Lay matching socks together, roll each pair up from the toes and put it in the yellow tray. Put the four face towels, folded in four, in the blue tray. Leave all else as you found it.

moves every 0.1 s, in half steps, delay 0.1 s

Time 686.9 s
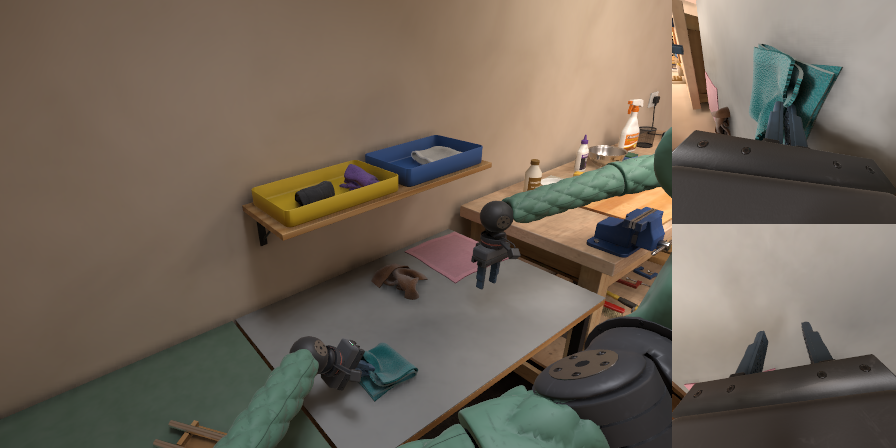C526 R601689524494600496418493443048e728606529 L511707463565564541446577467005e444649320

L487498490500500500510
L492496493500500500505
L501492498500500500512
L504490502
L504490502500500500510
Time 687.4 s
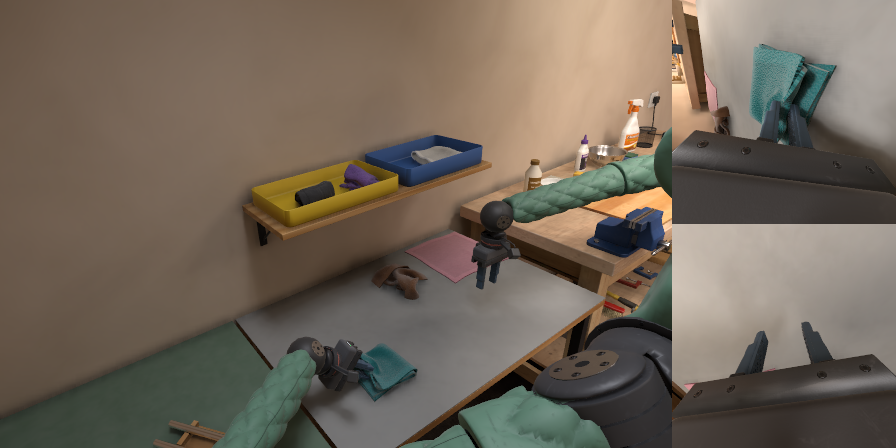C526 R601688524494600496418493443048e728606529 L509707462565564541445577466009e444648319

L506492500
L506492500500500500508
L506492502
L504492502
L503494499
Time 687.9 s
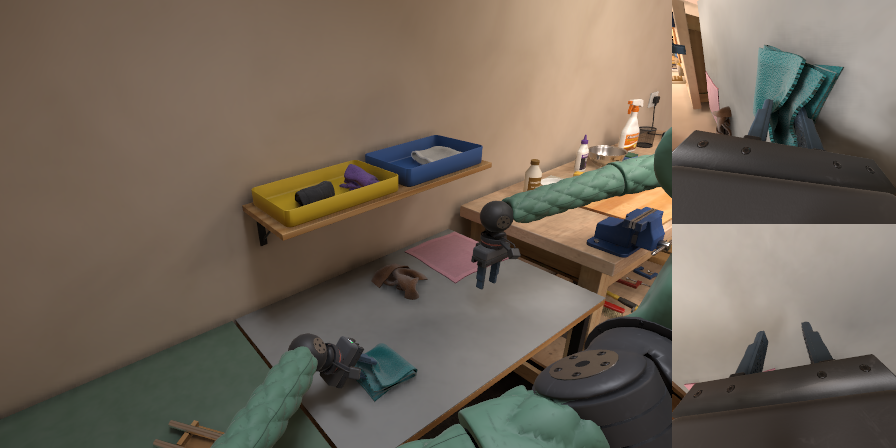C526 R601688524494600496418493443048e728606529 L510705463565564541446577466032e444648320

hold
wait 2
L497498497498500504505
L491498494497500507510
L490498492494500509500
L489500489494500509500
